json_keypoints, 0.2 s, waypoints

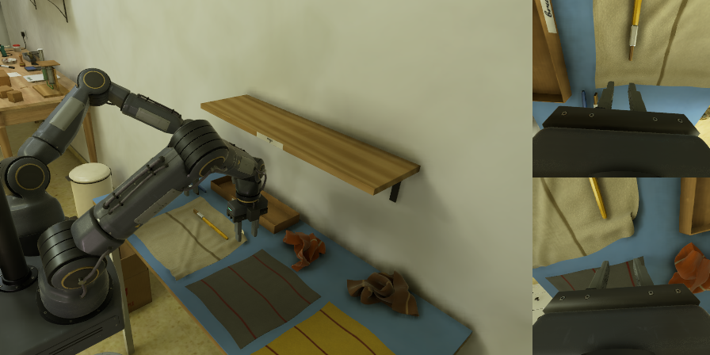R 536 -183 68, 0 0 -100, 99 -17 0, 43. L 541 136 65, 0 -1 -100, -100 0 0, 26. Base. Camera -74 -911 784, 60 64 -48, 75 -66 6
{"right": {"points": [536.4, -182.8, 187.9, 505.5, -177.2, 67.9, 567.5, -188.0, 67.9]}, "left": {"points": [540.9, 137.0, 185.2, 517.8, 136.2, 65.2, 563.3, 136.3, 65.1]}, "base": [0.0, 0.0, 0.000]}

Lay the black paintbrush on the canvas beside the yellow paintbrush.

{"right": {"points": [536.5, -182.8, 187.8, 505.5, -177.2, 67.8, 567.6, -188.1, 67.9]}, "left": {"points": [551.2, 179.6, 185.4, 527.9, 179.2, 65.5, 573.4, 179.4, 65.3]}}
